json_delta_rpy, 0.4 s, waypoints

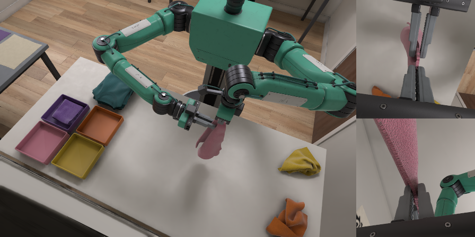R 562 108 353, -3 100 -9, -100 -3 0, 8. L 562 132 402, 0 -1 -100, -100 0 0, 3. Base. Camera 976 118 1049, -47 -17 -86, -41 91 4

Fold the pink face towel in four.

{"right": {"position": {"x": 1.9, "y": -2.0, "z": -21.3}, "rotation": {"roll": 0.0, "pitch": -0.1, "yaw": 0.0}}, "left": {"position": {"x": 0.0, "y": -0.1, "z": 0.2}, "rotation": {"roll": 0.0, "pitch": 0.0, "yaw": -0.1}, "grip": 0.03}}
